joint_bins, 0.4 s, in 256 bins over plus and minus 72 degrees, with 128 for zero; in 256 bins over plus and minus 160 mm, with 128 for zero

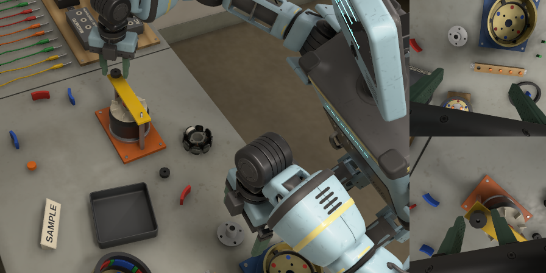R joints 138 57 -97 78 96 -98 -39, 573 -440 158, 0 -2 -100, -86 51 -1, 44. L joints 139 30 -85 100 -73 100 -107, 486 112 217, 1 -1 -100, 0 100 -1, 110. Torso joints 318. Base. Camera 810 479 1029, -32 -56 -76, -91 40 9

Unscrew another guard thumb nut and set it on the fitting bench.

130 128 125 128 130 130 215 102 128 128 128 128 128 128 128 255 127 128 128 128
